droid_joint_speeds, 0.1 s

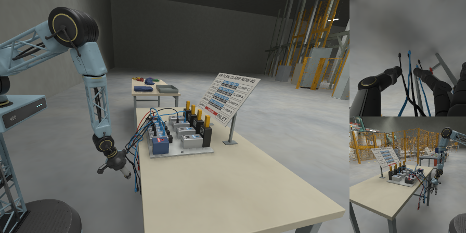R joints 21 61 9 122 -40 -19 -98, 615 -32 685, 31 26 -92, -52 85 7, 27, tips 0 -26 176, 30 125 157, 0 24 179, -30 124 157. Torso joints 549. Base. Camera 681 -839 1309, 24 92 -32, 97 -23 5

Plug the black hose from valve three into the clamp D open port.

[0.20, 0.42, 0.09, -0.47, -0.50, -0.19, 0.25, 0.82, 0.000, 0.000, 0.000, 0.000, 0.000, 0.000, 0.000, 0.000, 0.000, 0.000, 0.000, 0.000, -0.016, 0.000, 0.000, 0.00]
